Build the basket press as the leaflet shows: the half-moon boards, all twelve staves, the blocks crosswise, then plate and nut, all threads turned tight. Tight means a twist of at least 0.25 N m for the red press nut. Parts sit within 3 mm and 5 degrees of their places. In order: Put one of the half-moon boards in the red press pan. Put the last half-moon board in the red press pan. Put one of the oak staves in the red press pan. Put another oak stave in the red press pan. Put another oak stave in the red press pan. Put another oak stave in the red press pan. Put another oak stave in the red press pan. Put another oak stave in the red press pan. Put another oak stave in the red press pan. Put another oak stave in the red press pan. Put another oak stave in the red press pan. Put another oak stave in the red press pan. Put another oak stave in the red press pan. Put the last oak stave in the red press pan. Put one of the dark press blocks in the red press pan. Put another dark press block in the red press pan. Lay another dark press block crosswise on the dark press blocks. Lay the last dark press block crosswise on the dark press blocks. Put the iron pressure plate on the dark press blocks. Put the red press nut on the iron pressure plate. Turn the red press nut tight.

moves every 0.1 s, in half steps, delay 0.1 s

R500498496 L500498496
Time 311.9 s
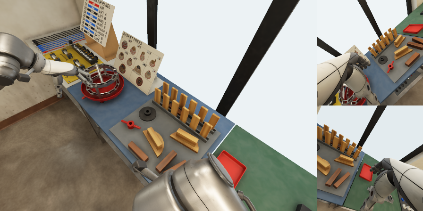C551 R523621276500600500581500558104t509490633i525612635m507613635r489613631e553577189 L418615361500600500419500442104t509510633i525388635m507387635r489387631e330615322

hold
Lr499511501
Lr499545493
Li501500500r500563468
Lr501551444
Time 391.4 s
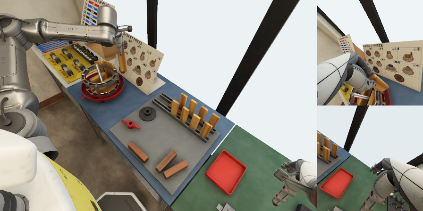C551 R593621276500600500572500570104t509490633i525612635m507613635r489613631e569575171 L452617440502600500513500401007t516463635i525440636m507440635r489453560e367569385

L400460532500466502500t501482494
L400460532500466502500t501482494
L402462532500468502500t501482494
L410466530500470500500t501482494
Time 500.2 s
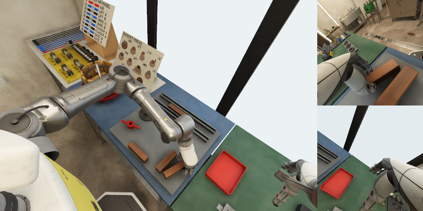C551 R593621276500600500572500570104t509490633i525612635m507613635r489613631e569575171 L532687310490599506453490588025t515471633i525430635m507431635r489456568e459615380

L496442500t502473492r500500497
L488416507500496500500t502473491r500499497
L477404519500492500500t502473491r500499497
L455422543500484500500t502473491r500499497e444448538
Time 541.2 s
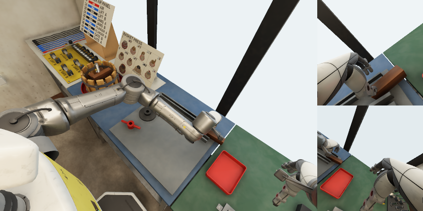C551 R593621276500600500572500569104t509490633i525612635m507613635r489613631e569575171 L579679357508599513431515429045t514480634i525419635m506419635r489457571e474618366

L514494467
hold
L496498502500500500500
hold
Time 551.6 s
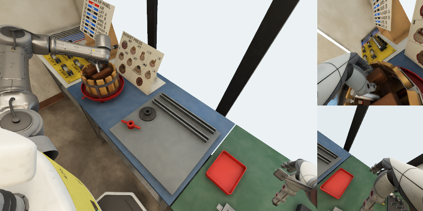C551 R593621276500600500572500570104t509490633i525612635m507613635r489613631e569575171 L407654455487599496576507435024t515471634i525431635m507430635r489453560e365580387

Lt500472490
L500498498t500472490
L500500498t500472490
L500502498t500472490
L498502498498500500500t500472490
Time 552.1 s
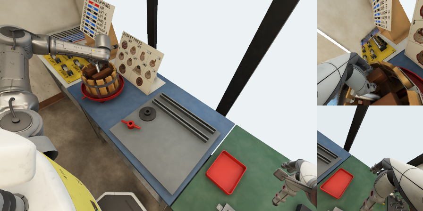C551 R593621276500600500572500570104t509490633i525612635m507613635r489613631e569575171 L407654455487599496576507435024t515471634i525431635m507430635r489453560e365580387

L498502498t500472490
Lt500472490
Lt500472490
Lt499472490
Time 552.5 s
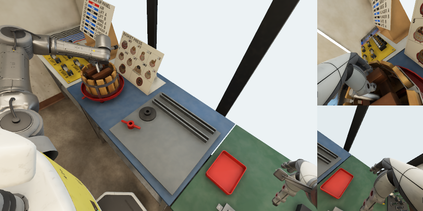C551 R593621276500600500572500570104t509490633i525612635m507613635r489613631e569575171 L407655455487599495576507435024t515471634i525431635m507430635r489453560e365580387

Lt499472490
Lt499484495i499507498m499507497
Lt500499500i500501500m500501500
Lt500501500i500499500m500499500
hold
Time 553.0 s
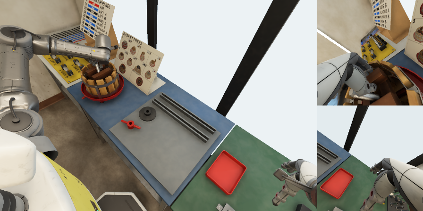C551 R593621276500600500572500570104t509490633i525612635m507613635r489613631e569575171 L407655455487599495576507435027t515473634i525430635m507430635r489453560e365580387

Li500499500m500499500
Lt500500499i500499500m500499500
Lt499503500i500495500m500495500
Lt499505500i500494500m500494500r500502505
Lt500503500
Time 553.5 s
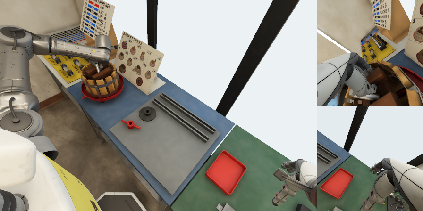C551 R593621276500600500572500570104t509490633i525612635m507613635r489613631e569575171 L407655455487599495576507435033t514475634i525426635m507425635r489453561e365580387

Lr500501506
L500486498t500499500r500501506
L500462498r500501505
L500432496
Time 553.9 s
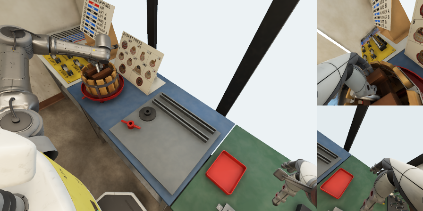C551 R593621276500600500572500570104t509490633i525612635m507613635r489613631e569575171 L407654456487599495576507435039t514477634i526423635m507422635r489456568e365580387

L500408496
L505402492500504500500r500500501
L519416481500510498500
L534444470500520498500
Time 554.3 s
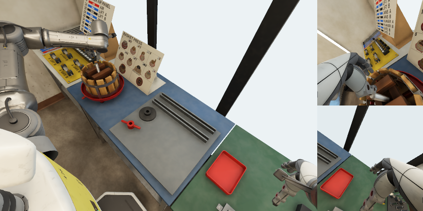C551 R593621276500600500572500570104t509490633i525612635m507613635r489613631e569575171 L408635455487599496574507433038t514477634i526423635m507422635r489456571e363575385

L550480459500530498500e498486494
L559506450500534498500
L563520446500536498500
L563526446500538496500
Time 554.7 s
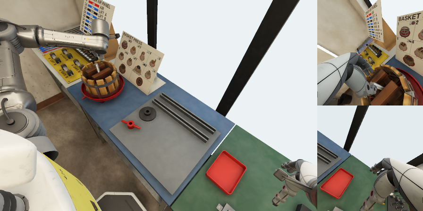C551 R593621276500600500572500570104t509490633i525612635m507613635r489613631e569575171 L417631447488599498561506421038t514477634i526423635m507422635r489456571e361572383

L563532448500538496500
L563536448500538496500
L563538448498538496500
L563538448498536496500
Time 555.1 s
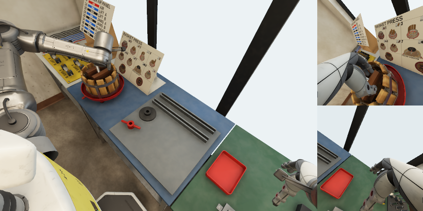C551 R593621276500600500572500570104t509490633i525612635m507613635r489613631e569575171 L431638437489599502537506407038t514477634i526423635m507422635r489456571e361574383

L563542448498536496500
L563542448498538494500e521512513
L563544446498538494500
L561544448498538496500
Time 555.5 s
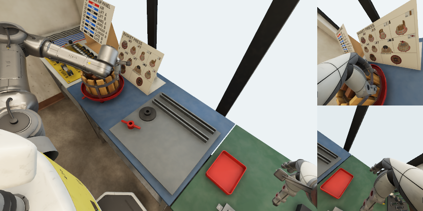C551 R593621276500600500572500570104t509490633i525612635m507613635r489613631e569575171 L445647426492600503511504401038t514477634i526423635m507422635r489456571e364577386

L561546448498538496500
L563546450498536496500
L563546450498536496500
L563548448498538496500e537528518
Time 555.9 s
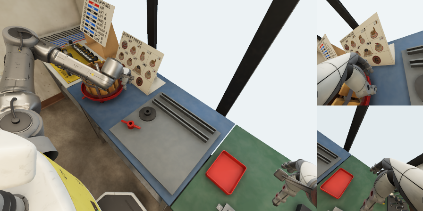C551 R593621276500600500572500570104t509490633i525612635m507613635r489613631e569575171 L460658414495600503480502402038t514477634i526423635m507422635r489456571e369582389

L561546448498538496500
L561546450498538496500
L561544450498538496500
L561546450496536498500
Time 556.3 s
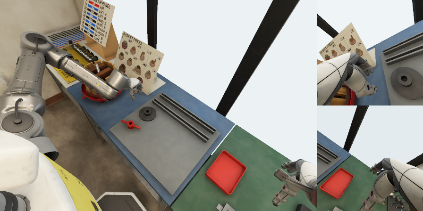C551 R593621276500600500572500570104t509490633i525612635m507613635r489613631e569576171 L473668403498600503454502411038t514477634i526423635m507422635r489456571e377588393

L563546450496536498500
L557542454498534498500
L546534463498528498500e539526510
L529522476498518498500e528514506
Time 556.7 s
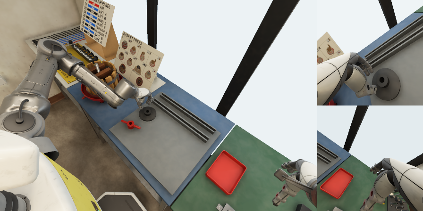C551 R593621276500600500572500570104t509490633i525612635m507613635r489613631e569576171 L486677393499600501433500426038t514477634i526423635m507422635r489456571e387597396

L511510489
L502500496500502498500
hold
hold
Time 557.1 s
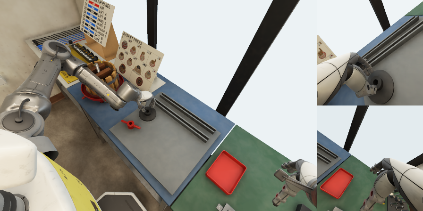C551 R593621276500600500572500570104t509490633i525612635m507613635r489613631e569575171 L489679391499600500429500430038t514477634i526423635m507422635r489456571e390598397

hold
hold
L496500502
hold
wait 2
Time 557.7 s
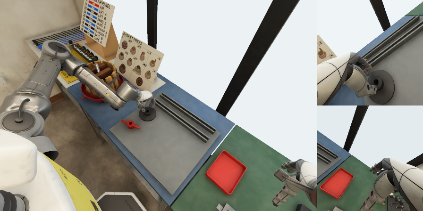C551 R593621276500600500572500570104t509490633i525612635m507613635r489613631e569575171 L489680391500600500429500430038t514477634i526423635m507422635r489456571e390598396

L496516498t500503500i500496500m500497500
L494534498t499506500i500493500m500493500
L496542498500502498500t499509500i500491500m500491500
L498538498
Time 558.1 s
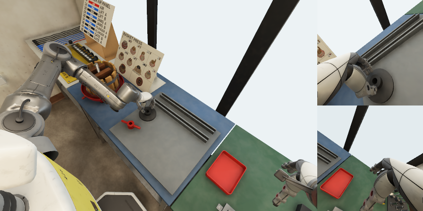C551 R593621276500600500572500570104t509490633i525612635m507613635r489613631e569575171 L489683391500600500429500429044t514479634i526419635m507419635r489456571e390601396

L498522498
L498506498500500500500
hold
hold
Lt501495500i500504500m500504500
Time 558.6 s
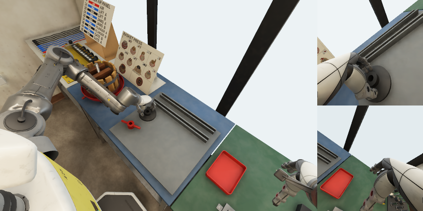C551 R593621276500600500572500570104t509490633i525612635m507613635r489613631e569575171 L489688391500600500429500430057t513486634i526413635m507413635r489456571e390605396

Lt501494500i500505500m500505500
Li500505500m500505500
Lt501496500i500505500m500505500
Lt501496500i500505500m500505500
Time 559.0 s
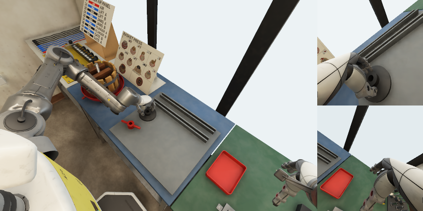C551 R593621276500600500572500570104t509490633i525612635m507613635r489613631e569575171 L489688391500600500429500430046t514480634i526418635m507418635r489456571e390605396

Li500505500m500505500
Lt500501500i500505500m500505500
Li500502500m500505500
Lt501493499i500503499m499503499
Lt502478496i499508498m499507497r500500497
